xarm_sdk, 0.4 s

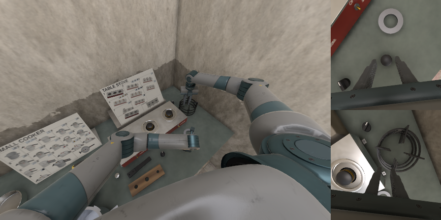R 650 -416 154, 0 1 -100, -34 -94 -1, 26. L 346 -268 53, 23 -12 -97, -46 -89 0, 54. Base. Camera 127 -30 852, 58 -22 -79, -35 -94 0
right.set_servo_cartesian([650.3, -415.9, 154.3, -179.6, 0.1, -20.0])
right.set_gripper_position(174)
left.set_servo_cartesian([346.5, -267.9, 53.5, -179.8, -15.0, -27.4])
left.set_gripper_position(361)
base.move(0.0, 0.0, 0.0)

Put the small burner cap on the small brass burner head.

right.set_servo_cartesian([651.6, -453.8, 146.5, -180.1, 0.2, -24.8])
left.set_servo_cartesian([346.4, -267.9, 53.3, -179.9, -15.0, -27.4])
